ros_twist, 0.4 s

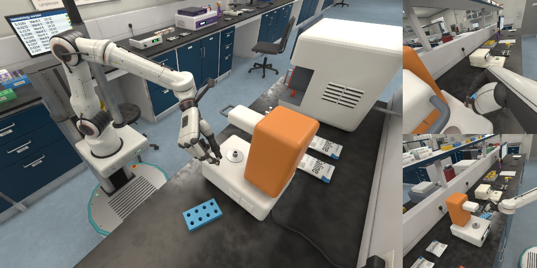R 686 158 197, 68 17 -72, 25 -97 0, 0, tips 20 60 176, 23 87 178, 9 63 94, -15 59 84, -31 58 76. Camera 921 -194 703, -48 55 -68, 77 64 -2

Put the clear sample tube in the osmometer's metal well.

twist: {linear: {x: -0.066, y: 0.193, z: -0.002}, angular: {x: 0.00, y: 0.02, z: -0.11}}
gripper: {position: 0.000}
thumb: {thumb_x: 0.000, thumb_y: 0.000, thumb_z: 0.000}
index: {index_x: 0.000, index_y: 0.000, index_z: 0.000}
middle: {middle_x: 0.000, middle_y: 0.000, middle_z: 0.000}
ring: {ring_x: 0.000, ring_y: 0.000, ring_z: 0.000}
little: {little_x: 0.000, little_y: 0.000, little_z: 0.000}
